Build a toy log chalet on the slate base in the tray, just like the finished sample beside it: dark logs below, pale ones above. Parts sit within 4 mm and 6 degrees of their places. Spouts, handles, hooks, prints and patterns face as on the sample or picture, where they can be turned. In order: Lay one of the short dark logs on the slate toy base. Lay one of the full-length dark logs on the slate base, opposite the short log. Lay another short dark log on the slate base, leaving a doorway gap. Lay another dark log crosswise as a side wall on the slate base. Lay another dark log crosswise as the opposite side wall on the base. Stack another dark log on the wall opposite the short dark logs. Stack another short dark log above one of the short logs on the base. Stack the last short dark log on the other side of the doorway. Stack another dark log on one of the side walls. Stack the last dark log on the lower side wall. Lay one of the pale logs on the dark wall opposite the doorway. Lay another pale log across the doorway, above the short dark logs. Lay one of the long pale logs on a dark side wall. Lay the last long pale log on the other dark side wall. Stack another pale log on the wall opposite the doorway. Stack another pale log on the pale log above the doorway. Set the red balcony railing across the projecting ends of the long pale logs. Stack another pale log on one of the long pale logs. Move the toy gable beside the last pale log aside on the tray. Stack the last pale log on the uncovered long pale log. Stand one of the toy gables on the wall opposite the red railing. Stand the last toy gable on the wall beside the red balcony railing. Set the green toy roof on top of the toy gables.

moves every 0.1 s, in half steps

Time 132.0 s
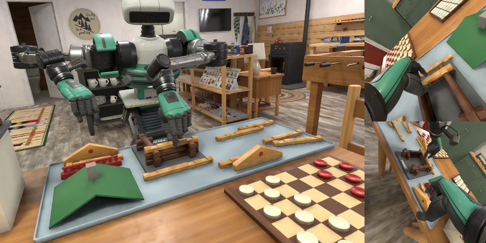C518 R420554431500600500585500447041t515508624i515585625m506544574r490540566l479539559e340504502 L489564407499600503459497591012t515473625i515433626m507457574r490459564l478461559e533512495

L556466542r500500501e573480528
L582478561r500501501e600484547
L599492574500500500500e612494564
L606502579e611502578
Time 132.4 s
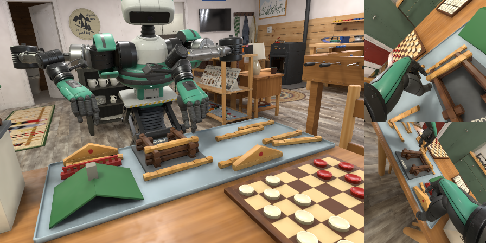C518 R420554431500600500585500447041t515508624i515585625m506544574r490540566l479539559e340504502 L502559416499600502459498591012t515473625i515433626m507457574r490460566l478461559e553509505

L606510581500500500500e600506586
L606514581e590506594
L606520581e580506602
L604522581e569508607
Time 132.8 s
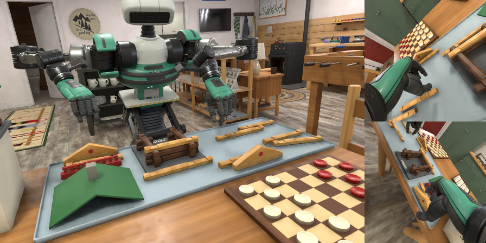C518 R420554431500600500585500447041t515508624i515585625m506544574r490540566l479539559e339504502 L528561435500600501459499591012t515473625i515433626m507457574r490460566l478461559e572511525

L604524581e559508613
L604526579500500500500e548506617
L602526578e537504618
L599526576e525502615
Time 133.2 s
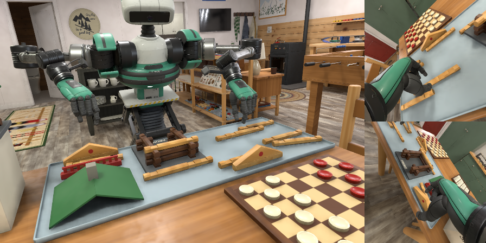C518 R420554431500600500585500447041t515508624i515585625m506544574r490540566l479539559e340504502 L548566450500600500459500591012t515473625i515433626m507457574r490460566l478461559e583512550

L592526570
L578520558500500500500
L562518548
L541512533
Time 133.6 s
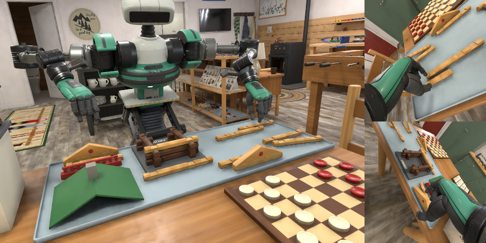C518 R420554431500600500585500447041t515508624i515585625m506544574r490540566l479539559e339504502 L566571464500600500459500591012t515473625i515433626m507457574r490460566l478461559e584513569

L524508518
L512504509
hold
hold
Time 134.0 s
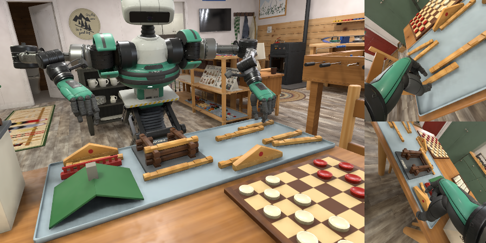C518 R420554431500600500585500447041t515508624i515585625m506544574r490540566l479539559e340504502 L571573468500600500459500591012t515473625i515433626m507457574r490460566l478461559e584512573

hold
hold
L498508500498500501500
L498516500
L500520500
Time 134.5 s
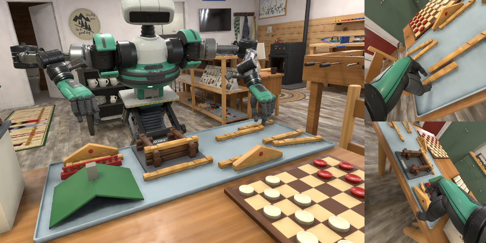C518 R420554431500600500585500447041t515508624i515585625m506544574r490540566l479539559e340504502 L571575468499600499459501591012t515473625i515433626m507457574r490460566l478461559e584513573

L500520500
L500516500
L500508500
hold
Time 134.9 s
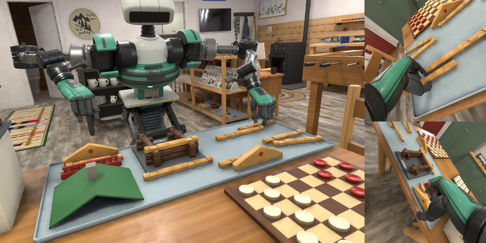C518 R420554431500600500585500447041t515508624i515585625m506544574r490540566l479539559e340504502 L571578468499600499459501591012t515473625i515433626m507457574r490460566l478461559e584514572

hold
L500500502
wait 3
Lt500495500i500506500
hold
Lt500495500i501506500
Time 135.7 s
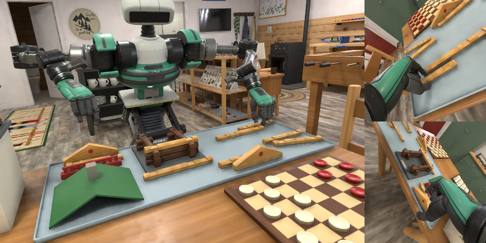C518 R420554431500600500585500447041t515508624i515585625m506544574r490540566l479539559e340504502 L571578468499600499459500591007t515469625i515438626m507457574r490460566l478461559e584514572

Li501505500
Lt501496498i501505498
Lt501491497i501509497m500500497r500500497l501500498
L500492500
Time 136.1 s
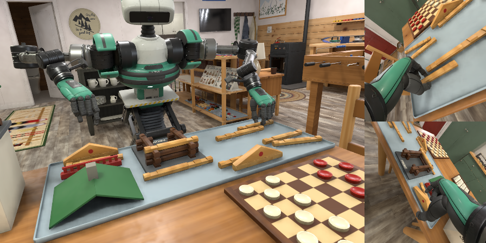C518 R420554431500600500585500447041t515508624i515585625m506544574r490540566l479539559e340504502 L571578468499600499459500591005t515468624i516440625m507457572r490460564l479461558e584514572

L496476499t501491498m500500497r500500497l501500497
L476458490m500500497r500500497
L446444477m500500497r500500497l500500498
L412444464m500500497r500500497l500500498e504488441
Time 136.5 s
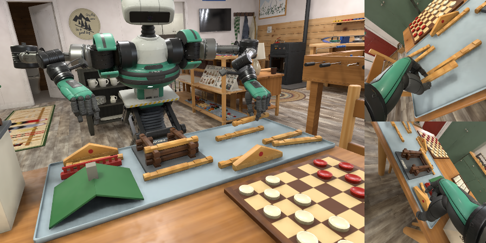C518 R420554431500600500585500447041t515508624i515585625m506544574r490540566l479539559e340504502 L565570466499600499459501591005t515468624i515440626m507456569r490460561l479461555e584513569

L390452455500500502500e499488413
L377464449m500500497r500499497l500499498e492494397
L372474450498500501500e480498386
L370480450498500501500m500500497l500499498e471498384
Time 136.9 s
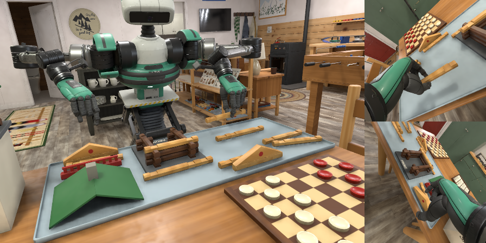C518 R420554431500600500585500447041t515508624i515585625m506544574r490540566l479539559e339504502 L540562456498600498459501591005t515468624i515439626m507456566r490460558l479460553e582511548

L371484448499500504500r500499499e457498380
L371486448e444498383
L370492450498502501500m500499499r499499499l500499499e432500389
L370498450e419502394
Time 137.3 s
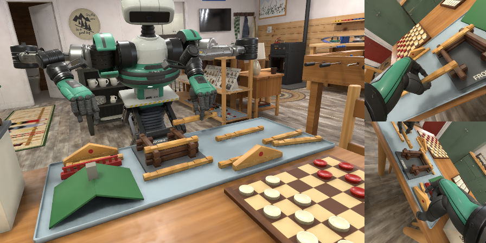C518 R420554431500600500585500447041t515508624i515585625m506544574r490540566l479539559e340504502 L508559443496600498460501592005t515468624i515439626m507456563r490458557l478459551e571511522

L374504451498500501500e412504404
L385506456497500503500r500498499e414506421
L404510464e424508440
L432514475e444508462
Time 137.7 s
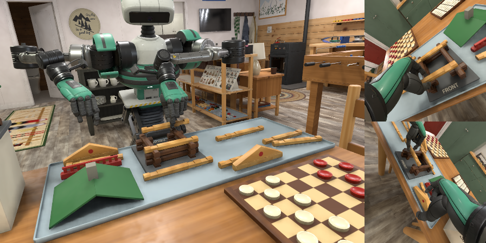C518 R420554431500600500585500447041t515508624i515585625m506544574r490540566l479539559e340504501 L485561434495600497460501592006t515468624i515439626m507455563r490457556l478458551e552512505

L461514484
L481512493498502501500
L494506499
hold
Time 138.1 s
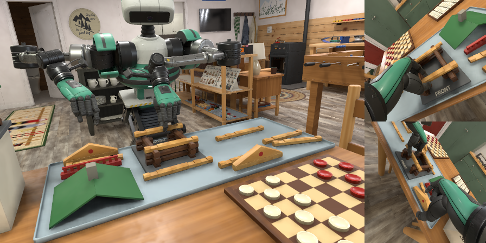C518 R420554431500600500585500447041t515508624i515585625m506544574r490540566l479539559e340504502 L481564433495600496460501592006t515468624i515439626m507455563r490457556l478458551e547513502

hold
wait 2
L502504500502498500500
L502508500504498501500
L500508500
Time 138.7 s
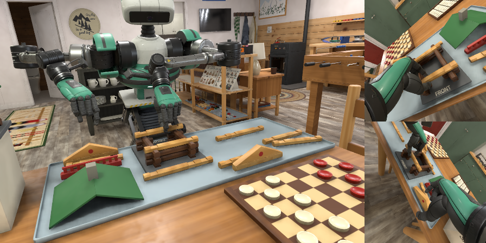C518 R420554431500600500585500447041t515508624i515585625m506544574r490540566l479539559e340504502 L481565433494600498460500591006t515468624i515439626m507455563r490457556l478458551e547514502

L500506500
L500506500
L500506500
hold
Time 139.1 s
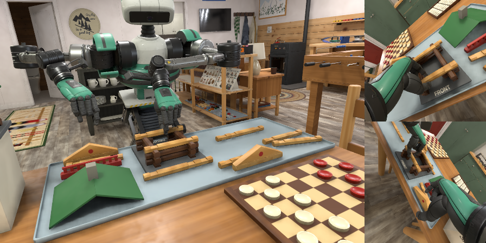C518 R420554431500600500585500447041t515508624i515585625m506544574r490540566l479539559e340504502 L481566433494600498460499592006t515468624i515439626m507455563r490457556l478458551e547514502

L500502500
hold
hold
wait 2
Rt500505500i500494500 Lt500496499i501504499
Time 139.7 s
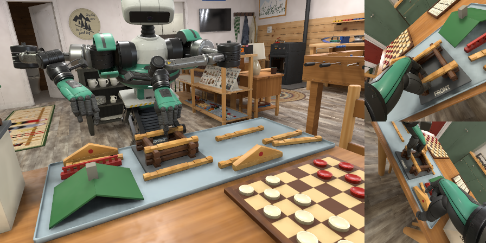C518 R420554431500600500585500447041t515508624i515585625m506544574r490540566l479539559e340504502 L481566433494600498460500592006t515468624i515439626m507455563r490457556l478458551e547515502

Rt500511500i500489500 Lt500499500i500500501
Rt500511500i500488500 Lt500501500i500499500
Rt500510500i500488500 Lt500502500i500499500
Rt500509500i500495500 Lt500502500i499498499
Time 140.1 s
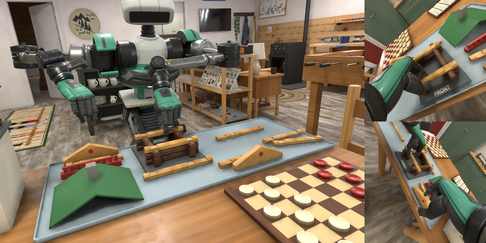C518 R420554431500600500585500447021t515521624i515570626m506544574r490540566l479539559e340504502 L481566433494600498460499592009t515470625i515438626m507455563r490457556l478458551e547515502

Rt500508500i500495500 Lt500503500i499497500
Rt501501499i501495499 Lt500503500i499496500m500500501r500501501l500500501
Rt501500500i500498500 L500498502t500502500i500497500m500500502r500502504l500502504
Rt500501500i500498500 Lm500501507r500501503l500501503
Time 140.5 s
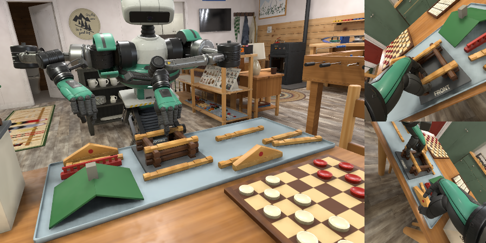C518 R420554431500600500585500447015t516525624i515567625m506544574r490540566l479539559e340504502 L481566433494600498460499592013t515473625i515434626m507455565r490458558l478460553e547515502

Rt500506499i500495499m500500499r500500499l500500499 Lm500501504r500501506l501502505
Rt499500500i500499500m500500501r500500501l500500501 Lm500502505l500500503
Rt500503499i500497499m500499500r500500499l500499500 Lm499501504l500500503
Rt500499501i500503501m500500501r500500501l500500501 Lr500500502
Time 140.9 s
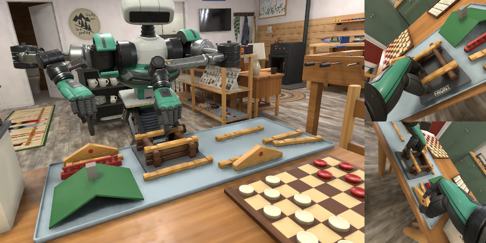C518 R420554431500600500585500447011t515528624i515564625m507543574r490540566l479539560e340504502 L481566433494600498460499592013t515473625i515433626m507458571r490459563l478460557e547515502

L500498500m500500502r500500502l501500501
R507498498500502500500 L502490500m500499502l501500501
R516498492500504500500 L506478501r500500501
R536496480500508500500 L523470506r500501501l500501501
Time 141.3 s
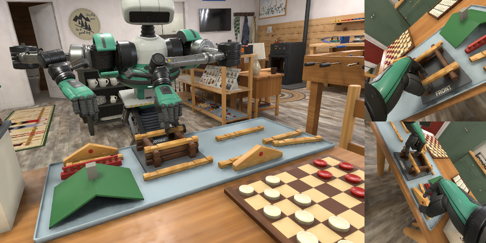C518 R423554430500600500584500446013t515527625i516566626m507544574r490540567l478539560e340504500 L482563433494600498460500592013t515473625i515433626m506457574r490459565l479460559e548514502

R559496467500514500500 L548466514
R585496457500520500500 L579472521502500499500e562482542
R601496449500524502500 L604488528e575486557
R609496442500526502500 L616502530502498499500e579496571
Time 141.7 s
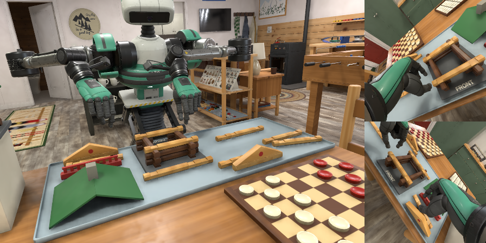C518 R438553421500600501576501435013t515527625i516567626m507544574r490540567l478539560e348510481 L497559437495600498460500591013t515473625i515433626m506457574r490460566l478461559e560511511

R611496441498528500500 L620514531503498497500e575504580
R609498440498528500500 L618520533e566506584
R609502442498526500500 L616526532501500496500e557508586
R611508443498526501500 L614532532501500496500e548510584
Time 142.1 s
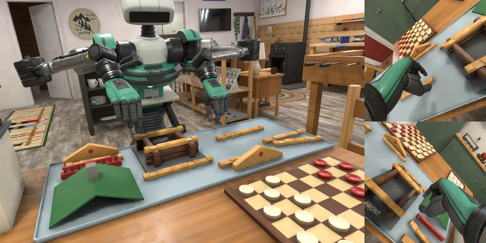C518 R465553407500600501560501420013t515527625i516567626m507544574r490540567l478539560e369516460 L526564444498600499459500591013t515473625i515433626m506457574r490460566l478461559e575512528

R609512442498526501500 L608532528e538508579
R606518444496526499500 L593532525502500499500
R600528446496526499500 L575528520
R583536454498522500500 L554524515500498498500
